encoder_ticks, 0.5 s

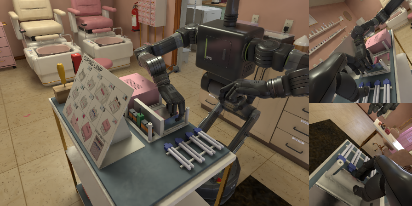R joints 79 12 -72 84 89 -60 -28, 477 124 86, 5 13 -99, -2 99 13, 18, tips 15 30 124, 24 63 126, 7 63 126, -10 40 66, -21 40 59. L joints 75 92 -63 112 143 -56 -60, 389 298 203, 17 -39 -91, -36 83 -42, 36, tips 15 -21 124, 24 -72 125, 6 -72 125, -10 -41 66, -21 -39 60. Torso joints 240. Base. Camera 979 609 577, -53 -66 -53, -79 62 2
2943,2187,1229,2999,3055,1365,1733,18,15,30,124,24,63,126,7,63,126,-10,40,66,-21,40,59,2899,3097,1335,3327,3679,1409,1370,36,15,-21,124,24,-72,125,6,-72,125,-10,-41,66,-21,-39,60,240,0,0,2048

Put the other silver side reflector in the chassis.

2972,2232,1249,3054,3049,1341,1808,19,15,30,124,24,64,126,7,64,126,-10,41,66,-21,40,59,2900,3097,1335,3328,3678,1409,1371,36,15,-21,124,24,-72,125,6,-72,125,-10,-41,66,-21,-39,60,240,0,0,2048
